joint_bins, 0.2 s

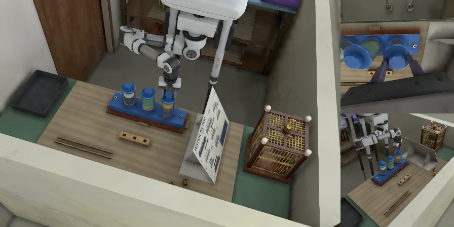R joints 82 95 -71 143 -72 97 -129, 515 -48 231, 1 0 -100, -21 98 0, 56. Torso joints 673. Base. Camera 1520 170 1446, -59 -12 -80, -28 96 7

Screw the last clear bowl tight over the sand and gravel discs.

128 126 129 129 127 130 115 129 128 128 128 128
